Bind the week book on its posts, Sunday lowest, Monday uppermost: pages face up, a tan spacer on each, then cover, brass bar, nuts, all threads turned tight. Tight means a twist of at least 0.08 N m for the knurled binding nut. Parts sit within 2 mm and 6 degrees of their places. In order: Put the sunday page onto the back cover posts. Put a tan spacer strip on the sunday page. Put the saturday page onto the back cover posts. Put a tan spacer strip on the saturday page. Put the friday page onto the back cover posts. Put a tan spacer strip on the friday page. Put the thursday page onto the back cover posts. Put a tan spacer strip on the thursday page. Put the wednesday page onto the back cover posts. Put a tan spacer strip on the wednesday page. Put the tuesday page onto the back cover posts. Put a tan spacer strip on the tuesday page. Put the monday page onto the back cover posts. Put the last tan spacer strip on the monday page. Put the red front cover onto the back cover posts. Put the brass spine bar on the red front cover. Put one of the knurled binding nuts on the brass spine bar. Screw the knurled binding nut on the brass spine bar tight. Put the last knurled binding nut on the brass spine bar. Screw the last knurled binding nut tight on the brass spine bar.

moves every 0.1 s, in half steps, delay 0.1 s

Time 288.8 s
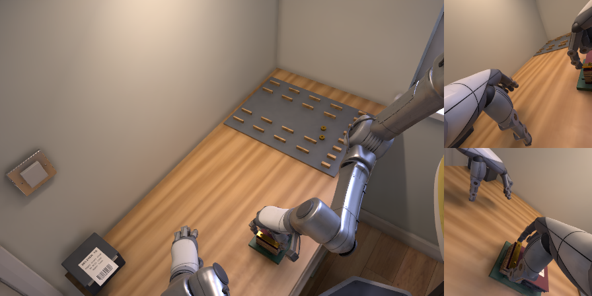C549 R515721363499600501422498563044t512510634i517592636m507548570r489545563e590682416 L466722354506594533524531408104t509510633i525388635m506387635r489387631e516661244

Rt499506500
Rt499506500
Rt499506500
Rt499506500
Rt499505500i500496500
Rt500502500i500499500
Rt500499500i500501500
R501496501
R503492500t500499500i500501500
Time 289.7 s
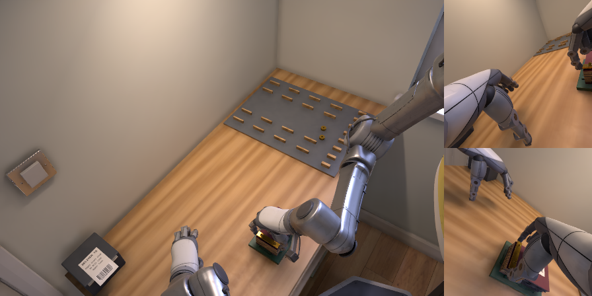C549 R515721363499600501422498563046t512509634i517594635m507548570r489545563e590682416 L466722354506594533524531408104t509510633i525388635m506387635r489387631e516661244

R503488500t500499500e491496503
R503486500t500498500i500502500m500500501e490494504
R501480501i500502500m500499505r500499504
R501474501t500498500i500502500m500500506r500499506
R503468500t500498500m500500506r500499506
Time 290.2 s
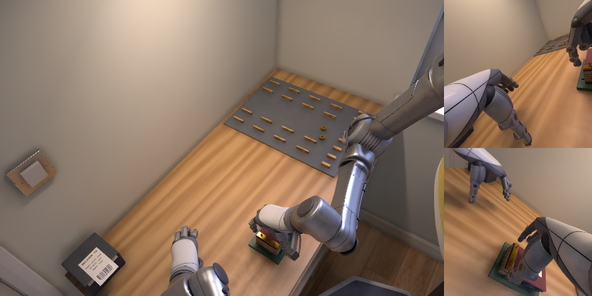C549 R515717363499600501422498563048t511507634i517596636m507547575r489544566e588681416 L466722354506594533524531408104t509510633i525388635m506387635r489387631e516661244

R503468500m500500505r500499504
R501478501r500499503
hold
hold
hold
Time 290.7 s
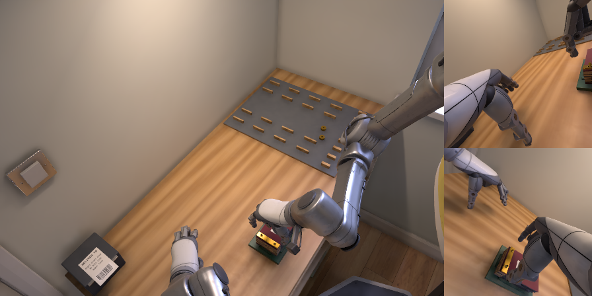C549 R515712363499600501422498563050t511506634i517596636m507547580r489543571e587681416 L466722354506594533524531408104t509510633i525388635m506387635r489387631e516661244

Rt500499500i500501500m500500501
Rt499496500i502505500m499501512
R503498500t498491500i505511500m498515537
Rt498487500i506513500m499539550
Rt498489499i506507500m501561539
Ri504505500m502543518
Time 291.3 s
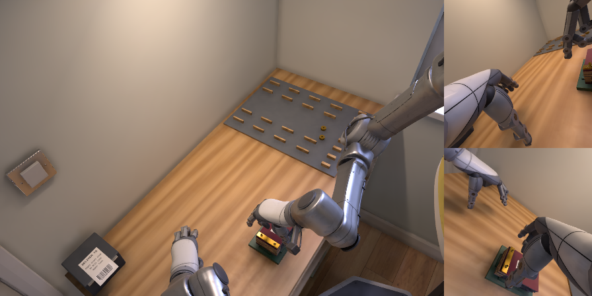C549 R515712363499600501422498563089t509492634i523610635m505585633r489543571e587681416 L466722354506594533524531408104t509510633i525388635m506387635r489387631e516661244

Rm502527502
hold
Rm500506499
R504500510t501505501i501498500m500496500
R506500527t501508501i501495500m500491500
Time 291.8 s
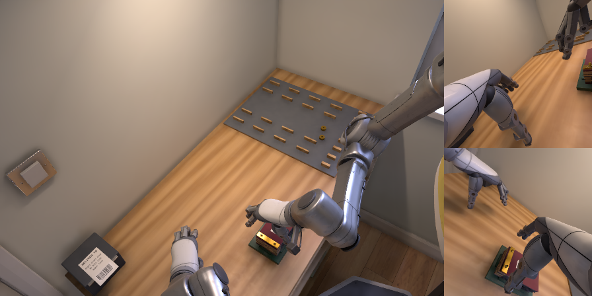C549 R515712364499600501422498563102t509491633i525609636m507611635r489543571e588680417 L466722354506594533524531408104t509510633i525388635m506387635r489387631e516661244

R511502550500498500500t502510501i500493500m500488500e517490547
R516504570t502510500i500495499m500489500e528482567
R519504587500496500500t502509500i500497498m500490500e540476578
R520506597500496500500t501509500i500496499m500490500e550470582
R523506602500496500500t501509500i500493500m500489500e554464584
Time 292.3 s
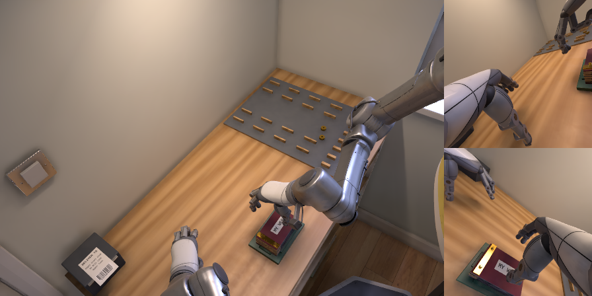C549 R519714383499600501420499561073t511507634i525599636m507593636r489543571e597675434 L466722354506594533524531408104t509510633i525388635m506387635r489387631e516661244

R521504604500496500500t502509500i500490500m500489500e556458585
R523506602500496500500t501509500i500490500m500489500e557454578
R525506603500496500500t501509500i500490500m500489500e560448575
R531506600500494500500t501509500i500490500m500495500e563444570
R535506599500494500500t501508500i500490500m500496500e563440564
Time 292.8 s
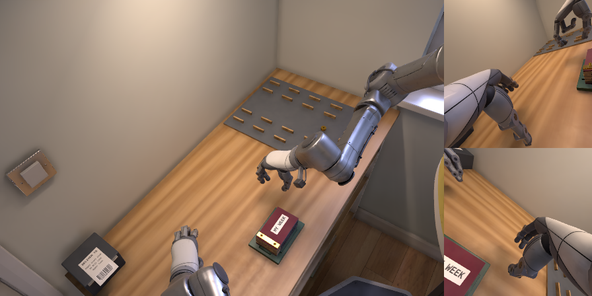C549 R525716411499600501418499557042t514521634i525583636m507576636r489543571e614662455 L466722354506594533524531408104t509510633i525388635m506387635r489387631e516661244

R540506594500496500500t501503500i500494500e565436557
R546504592500496500500t500500499m500499500e567434550
R551504589500496500500t500506499i500496499m500497499r500500499e568432546
R558506585500496500500t500501500i500497500m500500499r500501500e568428540
R566506581500496500500t500502500i500497500m500499500e568426532
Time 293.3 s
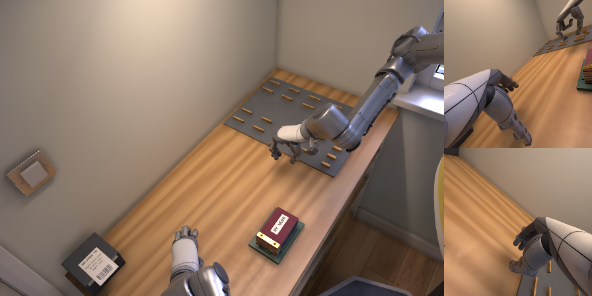C549 R538718436500600500415500553030t515528634i525575635m507573635r489543571e633643469 L466722354506594533524531408104t509510633i525388635m506387635r489387631e516661244

R571506576500496500500t500499500i500499500m500501500r500500501e567426525
R576504569500496500500e566430517
R582504563500496500500i500501500m500501500e563430512
R583504562500496500500e556430507
R582504560500496500500e554430504
